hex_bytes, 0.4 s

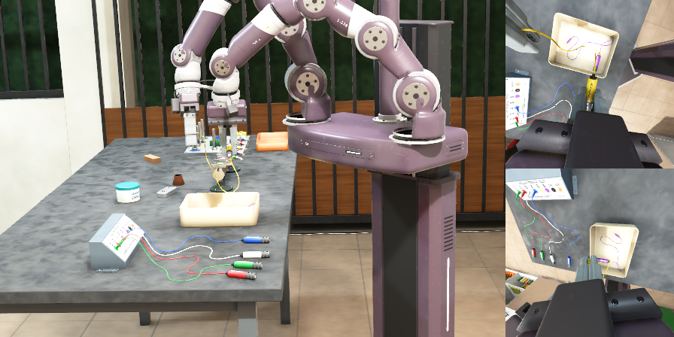R -179 424 2139, 3 95 -31, -11 31 94, 5. L -78 432 2069, 1 98 17, 100 -1 1, 15. Base. Camera 644, -1 23 97, 100 4 0

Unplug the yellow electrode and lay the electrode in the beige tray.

79887D7CD83B7BE7D9FFF8817CE8037E38078BFEAD800800800
